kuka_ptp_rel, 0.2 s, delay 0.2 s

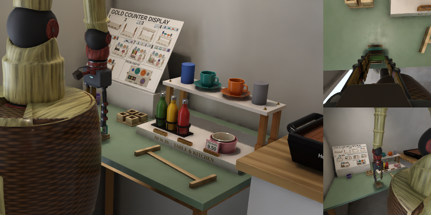R joints -5 4 51 114 0 11 21, 376 30 46, 0 0 -100, -27 -96 0, 49. Torso joints 263. Base. Camera -961 -854 635, 85 41 -32, 45 -89 5

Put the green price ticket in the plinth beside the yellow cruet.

PTP_REL {A1 6.98, A2 1.43, A3 -2.04, A4 -2.83, A5 0.00, A6 3.44, A7 -6.99}
GRIP(45.1)
